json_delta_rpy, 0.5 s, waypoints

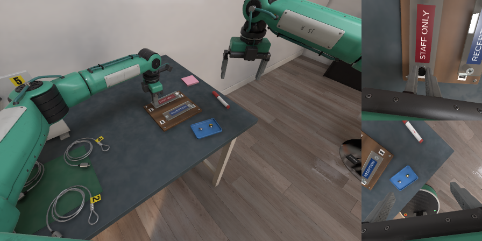R 674 -162 1050, 0 0 -100, 0 -100 0, 110. L 740 174 851, 0 1 -100, -83 -56 0, 14. Camera 136 6 1380, 68 5 -73, 8 -100 0

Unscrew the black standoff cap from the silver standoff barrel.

{"right": {"position": {"x": 0.0, "y": 0.0, "z": -0.4}}, "left": {"position": {"x": -0.3, "y": -0.4, "z": -1.8}, "rotation": {"roll": 0.0, "pitch": 0.1, "yaw": -43.6}, "grip": 0.28}}
